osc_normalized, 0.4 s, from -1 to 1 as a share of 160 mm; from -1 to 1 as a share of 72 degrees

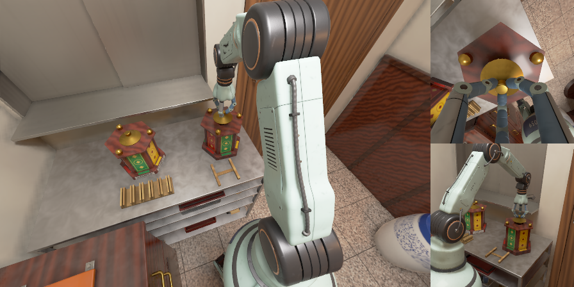R 503 -196 241, 0 0 -100, -98 -18 0, 18, tips 0 -17 145, 14 8 145, -15 8 145. Base. Head -34 51. Camera 32 167 756, 52 -35 -78, -56 -83 0

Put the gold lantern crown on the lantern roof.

[0.006, 0.002, -0.045, 0.000, 0.000, 0.000, 0.96, 0.000, 0.000, 0.000, 0.000, 0.000, 0.000, 0.000, 0.000, 0.000, 0.000, 0.000, 0.000, 0.000, 0.000]
